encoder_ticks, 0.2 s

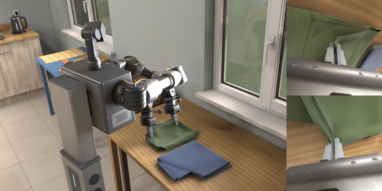R joints 86 -9 -120 106 -70 -6 34, 350 -32 802, -3 -16 -99, -16 -97 16, 6. L joints 82 -2 -113 65 -48 12 -28, 546 -61 806, -6 -34 -94, -16 -92 35, 6. Torso joints 750. Base. Camera -720 -1240 1836, 59 69 -43, 73 -68 -8
3026,1949,684,3252,1247,1977,2431,6,2978,2026,764,2792,1500,2179,1728,6,750,0,0,2048

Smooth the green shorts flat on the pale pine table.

3024,1918,687,3206,1238,2000,2420,0,2963,2075,779,2816,1538,2191,1700,0,750,0,0,2048
